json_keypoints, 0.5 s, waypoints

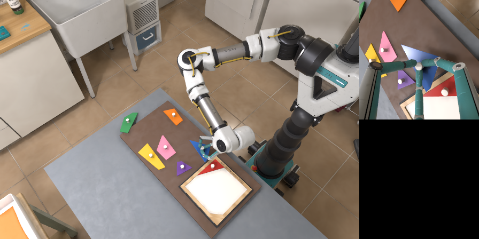R 433 -235 98, 13 -49 -86, -23 83 -51, 11, tips 0 -12 199, 10 6 199, -10 6 199. Base. Camera 881 90 1233, -36 -38 -85, -73 69 0
{"arm": {"points": [417.9, -176.6, 201.1, 436.8, -248.2, 105.4, 429.8, -222.5, 89.8], "thumb": [0.0, -11.8, 198.5], "index": [10.4, 6.2, 199.0], "middle": [-10.0, 6.1, 199.2]}, "base": [0.0, 0.0, 0.000]}

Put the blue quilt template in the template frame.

{"arm": {"points": [421.8, -175.1, 202.2, 474.3, -217.0, 102.2, 460.5, -206.2, 92.5], "thumb": [0.0, -2.3, 195.4], "index": [-2.7, -1.4, 193.8], "middle": [3.1, -1.5, 193.8]}, "base": [0.0, 0.2, 0.000]}
